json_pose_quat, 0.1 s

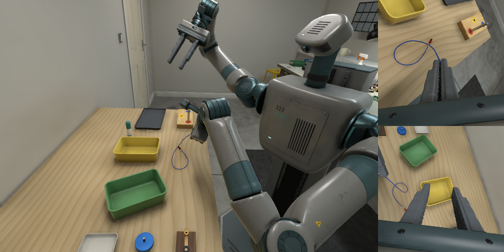R 356 -421 1233, 66 8 -75, 47 -82 32, 43. L 371 -255 997, -28 -67 -69, -68 -37 64, 2. Camera 793 267 1403, -52 -70 -49, -81 58 3
{"right": {"position": [0.356, -0.421, 1.233], "rotation": [0.069, 0.890, 0.289, 0.346], "gripper": 0.043}, "left": {"position": [0.371, -0.255, 0.997], "rotation": [0.395, 0.827, -0.400, 0.021], "gripper": 0.002}}

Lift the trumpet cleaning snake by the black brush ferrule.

{"right": {"position": [0.351, -0.410, 1.245], "rotation": [0.057, 0.886, 0.302, 0.348], "gripper": 0.032}, "left": {"position": [0.369, -0.261, 1.033], "rotation": [0.399, 0.861, -0.314, -0.027], "gripper": 0.000}}
